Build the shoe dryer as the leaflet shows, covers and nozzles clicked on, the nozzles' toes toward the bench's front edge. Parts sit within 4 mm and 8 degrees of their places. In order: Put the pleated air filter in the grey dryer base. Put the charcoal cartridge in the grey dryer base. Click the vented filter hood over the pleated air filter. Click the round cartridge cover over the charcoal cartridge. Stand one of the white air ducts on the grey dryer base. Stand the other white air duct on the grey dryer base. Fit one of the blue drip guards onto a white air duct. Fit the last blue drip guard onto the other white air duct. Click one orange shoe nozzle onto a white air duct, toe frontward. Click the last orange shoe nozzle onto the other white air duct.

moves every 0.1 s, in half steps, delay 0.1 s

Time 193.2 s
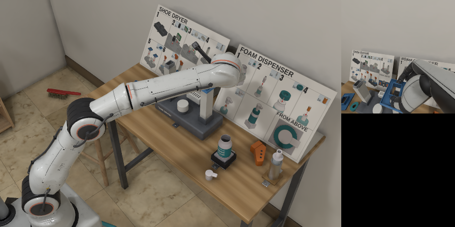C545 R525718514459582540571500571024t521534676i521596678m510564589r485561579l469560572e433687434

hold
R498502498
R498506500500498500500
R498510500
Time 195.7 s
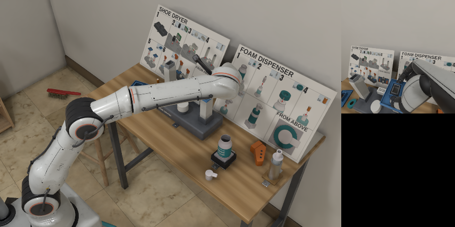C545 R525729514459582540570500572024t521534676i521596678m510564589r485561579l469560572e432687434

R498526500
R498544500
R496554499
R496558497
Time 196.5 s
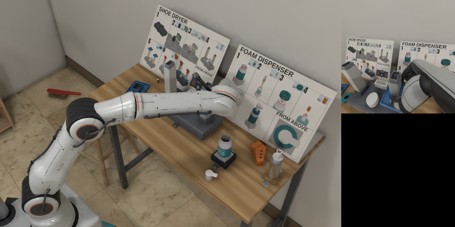C545 R525749514458582540570501572024t521534676i521596678m510564589r485561579l469560572e432687434

R498546500500500498500
R498532498
R498520500
R498510498
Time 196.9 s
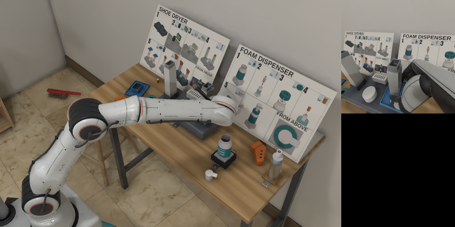C545 R525759514459582539569500572024t521534676i521596678m510564589r485561579l469560572e434688435

R498508500t504533490
hold
hold
Rt503525494i504476493
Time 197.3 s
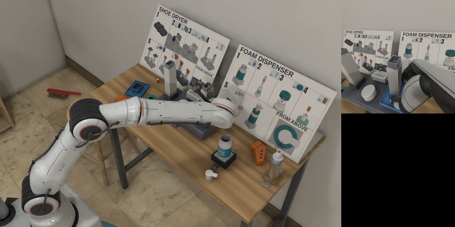C545 R525761514459582539569500572024t522534676i521596678m510564589r485561579l469560572e434688435

Rt501509498i501492498
Rt500499500i500501500
hold
Rt500498500i500501500
Rt500498500i500501500
R498498498t500497500i500503500
R501494494t500495500i500507500m500498506r500499502l500500503
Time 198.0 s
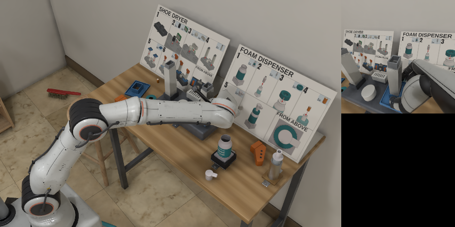C545 R525761514459582539569500572029t522531676i522599678m510564589r485561579l469560572e434688435

R507488491t500497500i500505500m500497510r500497509l501497507
R517478482m499497511r500498506l502495507
R522470475m499500509r500498509l501498505
R525454469m499501506r500499507l500500502
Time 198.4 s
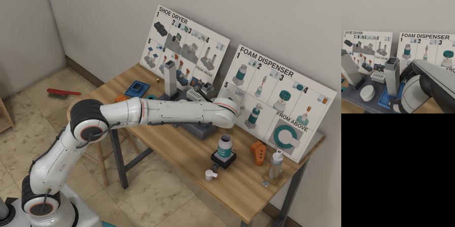C545 R528758511459582539569500572034t522528676i522605678m509561600r485559586l469556579e436689434

R525442469m500501503l500500502
R516426474m500501502l501500502
R507414479t499501500r500500501l501500502
R497402483l501500502
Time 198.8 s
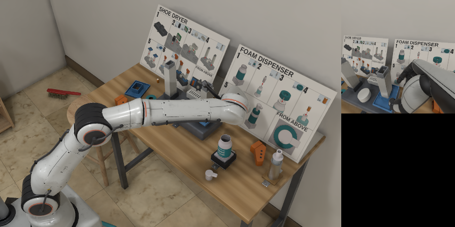C545 R532747506459582540570500572034t522528676i522605678m509562604r486557593l469556581e437690432

R490398488m500500501l500500502
R481396495500498500500
R473400504l501499502
R461404514498496500500
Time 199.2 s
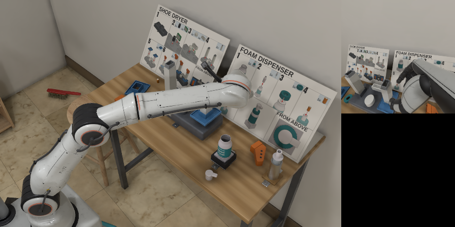C545 R531726503459582539570500572034t521529676i522605678m509562605r486557593l469556583e436689431

R450412523498494498500
R438426535498494498500
R430438544498494498500
R423454553498492498500
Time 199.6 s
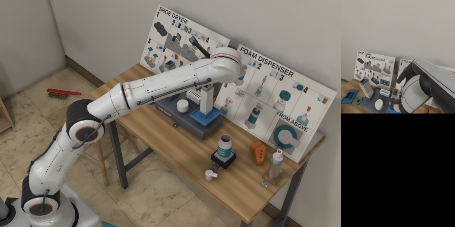C545 R521707508459584537567500574034t521529676i522605678m509562605r486557593l470555585e431686433

R420468556498492498500
R418484560499494496500
R418498562499494496500
R419510564497494495500
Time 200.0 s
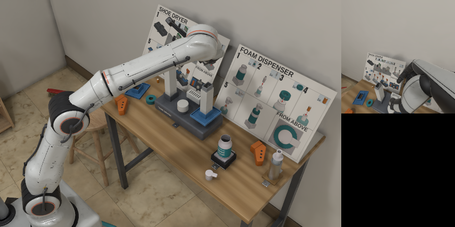C545 R504700520460585534564499577034t521529676i522605678m509562605r486557593l470555585e420680435

R421520565497492495500
R423528563498492498500
R425534563498494498500
R430542562499494496500
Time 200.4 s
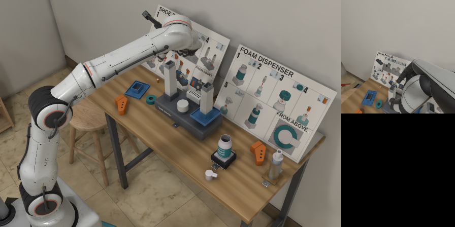C545 R486705534460587529559500581034t521529676i522605678m509562605r486557593l470555585e409676436

R430548560499494496500
R436554559499494496500
R439560557499494496500
R443566554499494496500
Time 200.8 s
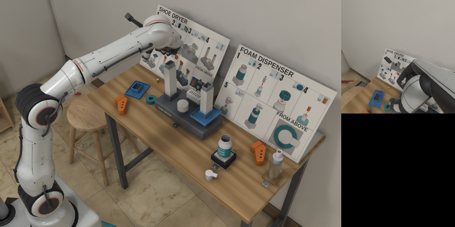C545 R471715548462589526555500583034t521529676i522605678m509562605r486557593l470555585e402675436

R447570553501494496500
R454576550501496496500
R459580544499496496500
R465584541499494496500
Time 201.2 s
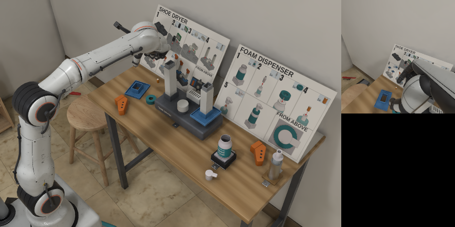C545 R459731560463590522551500586034t521529676i522605678m509562605r486557593l470555585e400675439

R472590538499494496500
R479596533501494496500
R486596526501496496500
R493590519498496498500
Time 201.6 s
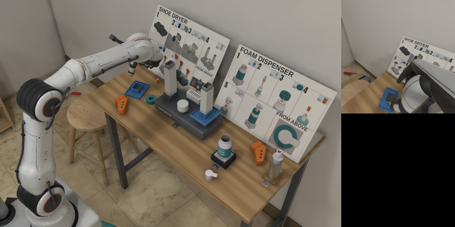C545 R453751569465592519547500589034t521529676i522605678m509562605r486557593l470555585e402676444

R498576514498496498500
R501556508
R502532502502500498500
R502512498502500498500
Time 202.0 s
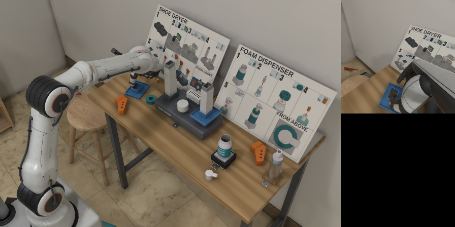C545 R451768572465592516544501590034t521529676i522605678m509562605r486557593l470555585e405679450

hold
R500498498
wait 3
R501496496
R503496496
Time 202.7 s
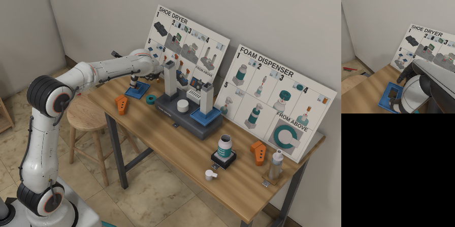C545 R452770573466593517544500590034t521529676i522605678m509562605r486557593l470555585e406679451

hold
hold
hold
R500506498
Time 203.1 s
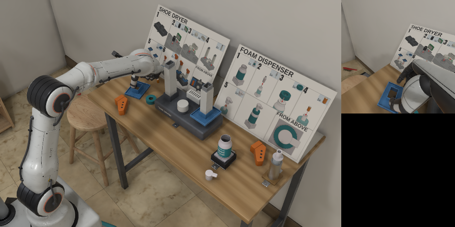C545 R452770572466593517544500590034t521529676i522605678m509562605r486557593l470555585e406679451

R500514500
R500526500498500500500
R500530500
R502532498
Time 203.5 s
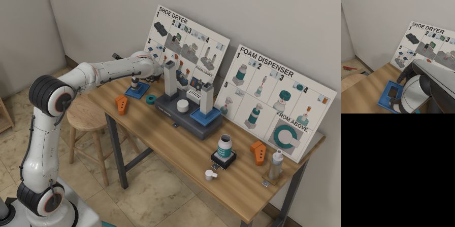C545 R452774573466593516544501590034t521529676i522605678m509562605r486557593l470555585e406680452

R500526498
R501518496
R500512498
R500506498
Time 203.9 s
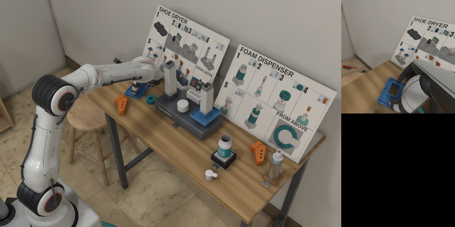C545 R452780573466593516544501590034t521529676i522605678m509562605r486557593l470555585e408681454

R498500498
hold
Rt500502500i500496500
Rt500508500i500491500
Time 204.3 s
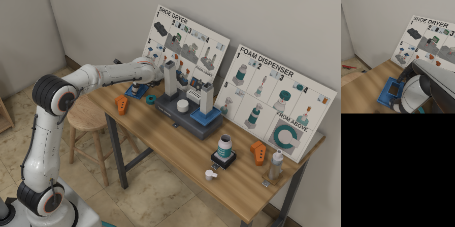C545 R452780573466593516544501590034t521529676i522605678m509562605r486557593l470555585e408681454

Rt500511500i500487500
Rt500511500i500488500
Rt500504499i500494498l500500499
Rt501516496i502482495m500500496r500500497l500501497
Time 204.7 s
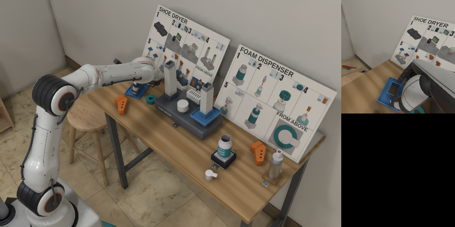C545 R452780573466593516544500590025t521534677i521598679m509562605r486557593l470555585e408681454

Rt503528491i504471490r500500496l501501496
Rt503532491i504469490m500500495r500500496
Rt503533490i505467489m500500495r500500496l501501496
Rr500500496
Rm500500496r500501496l501501497
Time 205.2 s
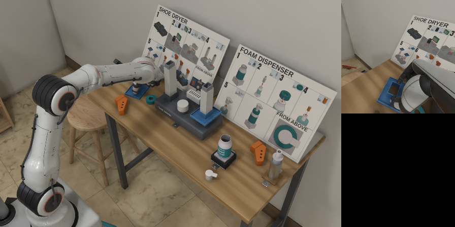C545 R452781573466593516544501590023t521535676i521597678m509562600r486557589l470556580e408681454

Rm500500496r500501496l500501497
hold
Rm500500496r500501496l500501497
R500490498m500500496r500501496l500501497
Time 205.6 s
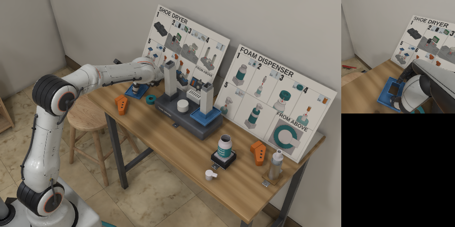C545 R452781573466593516544501590023t521535676i522597678m509562595r486558584l469558576e408681454

R500478498
R501458496m500501497r499502498l500501498
R503438494
R507418493500502500500
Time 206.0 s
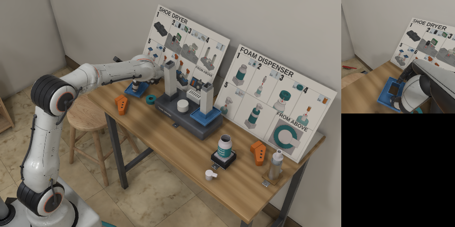C545 R452776573466593516544500590023t521535676i522597678m509562590r486559580l469559573e407680452

R514404490500504500500
R516398486500506500500
R521396483500508500500
R525398480500510500500
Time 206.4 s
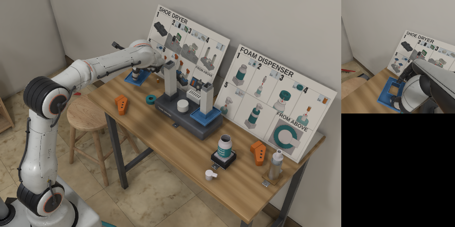C545 R455757571467593518547500588024t521535676i522597678m509563589r485560580l469560572e404678447

R530398476500510500500
R535398473500510500500
R539402472500510500500
R543406468500510500500
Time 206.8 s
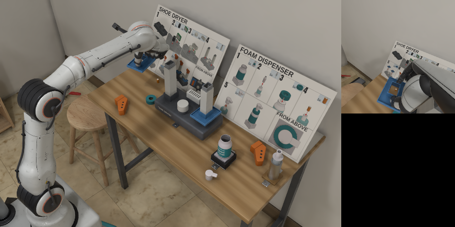C545 R463732566469593521555499584024t521535676i522597678m509563589r485560580l469560572e402676442

R548410463500510500500
R555418458500512500500
R562430455498512500500
R566454454498510500500
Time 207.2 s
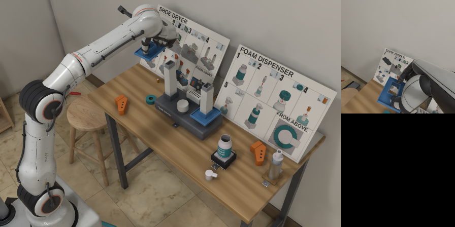C545 R473715559471593524561499579024t521535676i522597678m509563589r485560580l469560572e404676442

R568482454500510500500
R559516459500510500500
R544538466500508500500
R526540478500506500500
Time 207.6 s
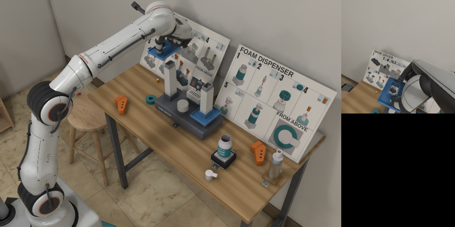C545 R487711550472593526567500574024t521535676i522597678m509563589r485560580l469560572e408677441

R512528488500504500500
R503514494
hold
hold
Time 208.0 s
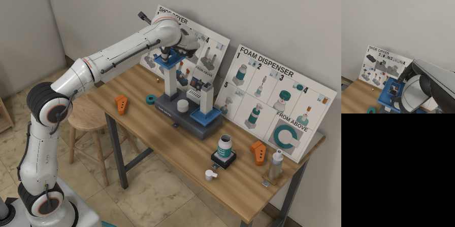C545 R491718547473593526570500572024t521535676i522597678m509563589r485560580l469560572e408677440

hold
R498500498
R498504498
R498508498500502500500
R498510498498502500500
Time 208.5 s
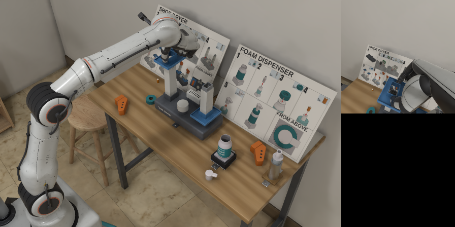C545 R491718547473593526570500572024t521535676i522597678m509563589r485560580l469560572e408677440

R498508498
R498508498
R498508498
R496508497
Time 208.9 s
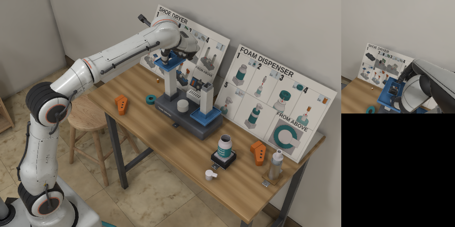C545 R491721547473593526570501571024t521535676i522597678m509563589r485560580l469560572e408677440

R498510498
R498510498
R498508498
R498508498
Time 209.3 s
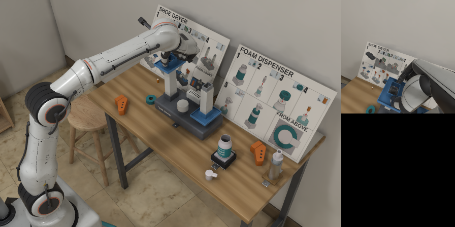C545 R491723547473593526570501571024t521535676i522597678m509563589r485560580l469560572e407677440

R498508498
R498508498
R500508498
R500508498
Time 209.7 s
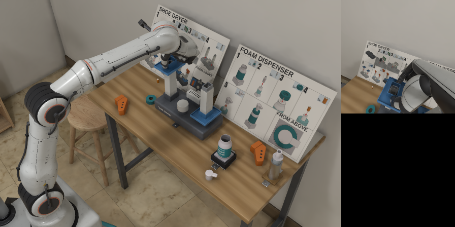C545 R491726547473593526570501571024t521535676i522597678m509563589r485560580l469560572e407677439

R498510498
R498508498
R498508498
R498506498
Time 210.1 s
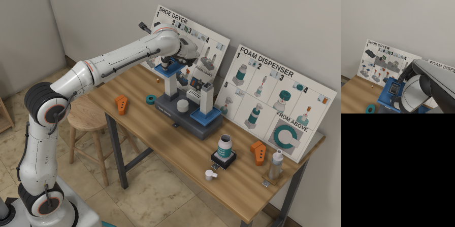C545 R491728547473593526570501571024t521535676i522597678m509563589r485560580l469560572e407676439

hold
hold
hold
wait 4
R496512497
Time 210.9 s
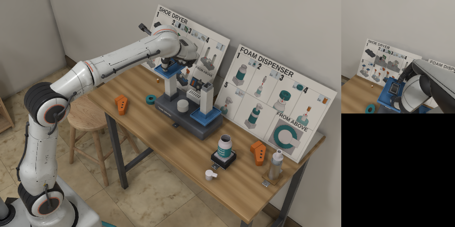C545 R491729547473593526570501571024t521535676i522597678m509563589r485560580l469560572e407676439

R496528497
R498544498500500502500
R498552498
R499560496
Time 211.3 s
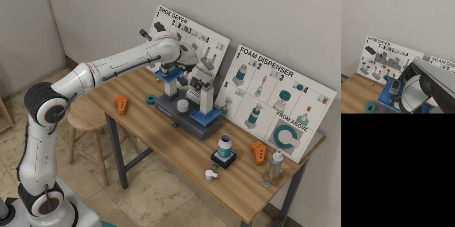C545 R490737547473593525570501571024t521535676i522597678m509563589r485560580l469560572e407676439

R498560498
R498560498
R498560498
R499554496500500500500
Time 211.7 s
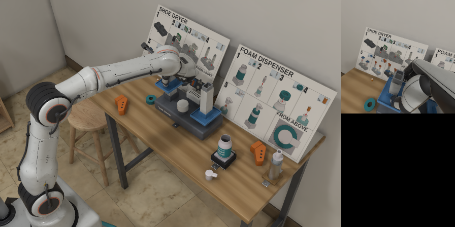C545 R490751547472593525570502571024t521535676i522597678m509563589r485560580l469560572e408677440

R499546496
R498532498
R496520497
R496512497
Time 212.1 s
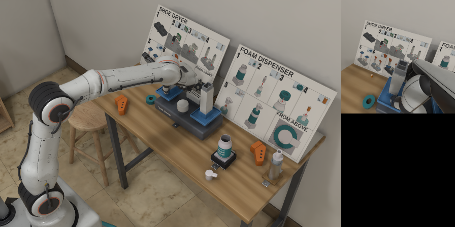C545 R490760547472593525570501571024t521535676i522597678m509563589r485560580l469560572e409677441

R496508497
R496506497
hold
hold
R498498498500500500500
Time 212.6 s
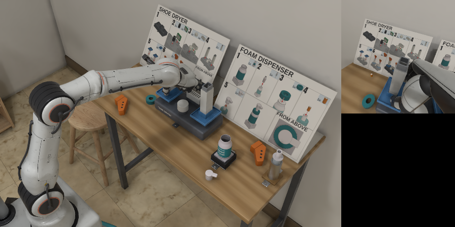C545 R490761547473593526570501571024t521535676i522598678m509564589r486560580l469560572e409678441

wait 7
Rt502523494i503476493m500501500r500501499
Rt501507499i501493499m500501500r500500499
Rt500499500i500501500m500499500r501500500l499500500
Rt500498500i500501500m500499500
Rt500498500i500501500
Rt500498500i500501500r499500500l501500500
R500498498t500497500i500502500l501500500
R503492494t500495500i500505499m500499507r499500505l501500502
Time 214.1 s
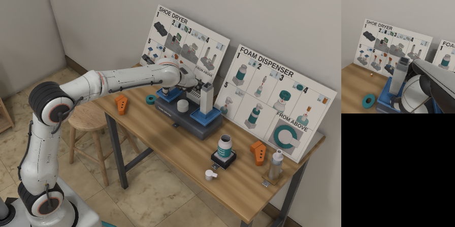C545 R490761547473593526570501571028t521533676i521601678m509563589r486560580l468559572e409678441

R506484489m500498510r500498505l502496505
R511472483i500502500m500499512r500498510l502497508
R518460478m500500509l501498504
R522442475r500499506l500500503
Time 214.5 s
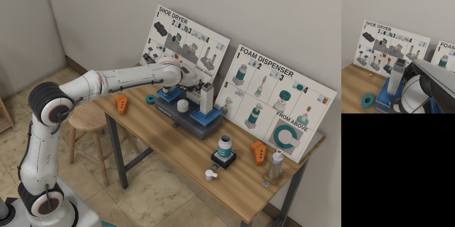C545 R492758545473593526570501571034t521528676i521605678m509561599r486558586l469556577e409677440

R521428471m500501503r500500503l500500502
R517416466r500500503
R518410462r500500502l501500502
R523410457498500500500l501500502
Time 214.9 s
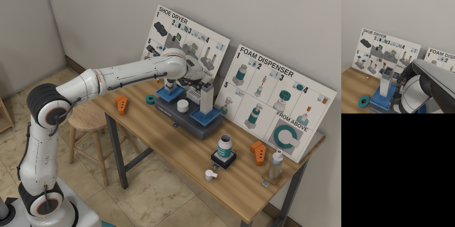C545 R496744539473593526570501571034t521528676i521605678m509562605r486558592l469556581e409677438

R530416452l501500502
R539426443496502499500l500500502
R550438439496502499500l500499502
R561452435496502497500
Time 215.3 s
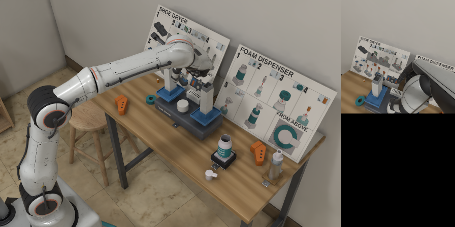C545 R503726529474593525571501570034t521528676i522605678m509562605r486557593l470556583e410677435

R567470431496504497500
R574486430496504497500
R575502433496504497500
R577516437494504497500
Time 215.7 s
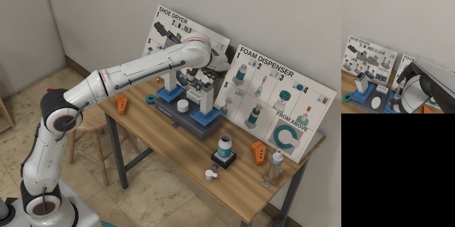C545 R518718514477594523573501568034t521528676i522605678m509562605r486557593l469555585e419680435

R576526439494504497500
R576536443497504495500
R573546445497504495500
R570554450497504495500
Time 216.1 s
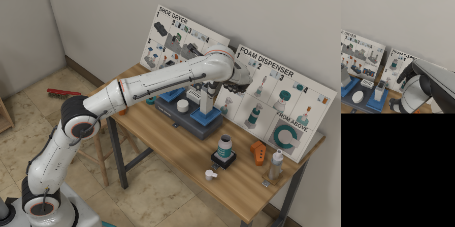C545 R536724501479596521575502566034t521528676i522605678m509562605r486557593l469555585e430686434

R568560456497504495500
R565564461497504495500
R562570465497504495500
R559576471497506495500
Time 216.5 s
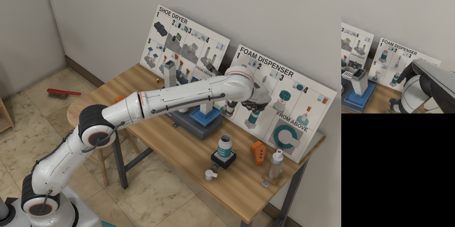C545 R552737491482596519577502564034t521528676i522605678m509562605r486557593l469555585e441694433

R554580476497506493500
R549584481497504493500
R544586489497504495500
R537580494497504495500
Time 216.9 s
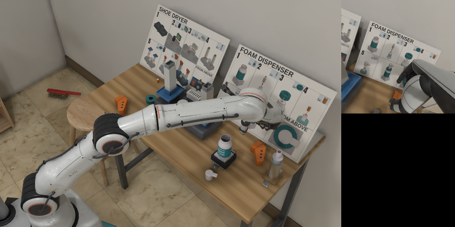C545 R564755485485597517579502562034t521528676i522605678m509562605r486557593l469555585e450702432

R529570496497504493500
R516548498
R508526501
R502508502498502498500
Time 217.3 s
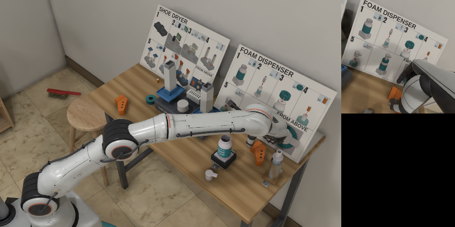C545 R572771484487598515580501560034t521528676i522605678m509562605r486557593l469555585e454708432

hold
R498496502
hold
hold
